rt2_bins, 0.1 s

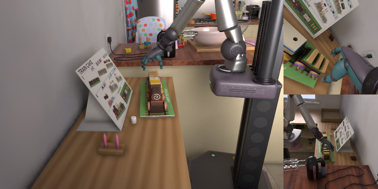R 488 -103 115, 7 -28 -96, 97 26 0, 89, tips 15 -5 124, 24 99 125, 6 99 125, -10 40 66, -21 39 59. Base. Camera 203 1124 494, 26 -88 -40, -96 -27 -4

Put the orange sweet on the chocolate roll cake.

0 131 145 132 129 127 130 79 128 131 128 128 126 128 128 125 128 128 128 128 128 128 128 128 128 128
